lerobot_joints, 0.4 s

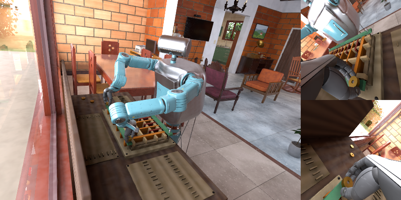R joints 112 3 -108 80 83 -106 149, 545 -74 72, 1 0 -100, 26 -97 0, 26, tips 16 25 124, 23 66 126, 7 65 125. L joints 103 39 -100 45 129 -106 -127, 545 339 72, 0 -5 -100, 70 71 -3, 25, tips 15 -27 124, 24 -67 125, 6 -67 125. Torso joints 204. Base. Camera 815 962 586, -46 -79 -40, -88 45 13
{"right_j1.pos": 111.8, "right_j2.pos": 2.8, "right_j3.pos": -108.5, "right_j4.pos": 79.9, "right_j5.pos": 82.9, "right_j6.pos": -106.0, "right_j7.pos": 148.8, "right_grip.pos": 27, "right_thumb_x.pos": 15.9, "right_thumb_y.pos": 24.6, "right_thumb_z.pos": 124.4, "right_index_x.pos": 23.4, "right_index_y.pos": 65.5, "right_index_z.pos": 125.8, "right_middle_x.pos": 6.5, "right_middle_y.pos": 64.8, "right_middle_z.pos": 125.4, "left_j1.pos": 103.0, "left_j2.pos": 39.2, "left_j3.pos": -100.2, "left_j4.pos": 45.0, "left_j5.pos": 128.8, "left_j6.pos": -106.3, "left_j7.pos": -127.5, "left_grip.pos": 27, "left_thumb_x.pos": 14.5, "left_thumb_y.pos": -26.9, "left_thumb_z.pos": 124.3, "left_index_x.pos": 24.2, "left_index_y.pos": -67.3, "left_index_z.pos": 124.9, "left_middle_x.pos": 6.4, "left_middle_y.pos": -67.5, "left_middle_z.pos": 125.4, "t1.pos": 203.9, "forward.pos": 0.0, "left.pos": 0.0, "turn_left.pos": 0.0}

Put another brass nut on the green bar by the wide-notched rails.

{"right_j1.pos": 116.3, "right_j2.pos": 12.7, "right_j3.pos": -111.8, "right_j4.pos": 100.4, "right_j5.pos": 68.8, "right_j6.pos": -90.7, "right_j7.pos": 127.0, "right_grip.pos": 38, "right_thumb_x.pos": 14.8, "right_thumb_y.pos": 20.0, "right_thumb_z.pos": 124.4, "right_index_x.pos": 23.4, "right_index_y.pos": 70.8, "right_index_z.pos": 125.8, "right_middle_x.pos": 6.6, "right_middle_y.pos": 71.9, "right_middle_z.pos": 125.3, "left_j1.pos": 104.1, "left_j2.pos": 54.9, "left_j3.pos": -99.9, "left_j4.pos": 65.8, "left_j5.pos": 133.7, "left_j6.pos": -81.9, "left_j7.pos": -93.0, "left_grip.pos": 34, "left_thumb_x.pos": 14.6, "left_thumb_y.pos": -22.6, "left_thumb_z.pos": 124.3, "left_index_x.pos": 24.2, "left_index_y.pos": -70.9, "left_index_z.pos": 125.0, "left_middle_x.pos": 6.4, "left_middle_y.pos": -70.7, "left_middle_z.pos": 125.3, "t1.pos": 203.9, "forward.pos": 0.0, "left.pos": -0.1, "turn_left.pos": 0.0}
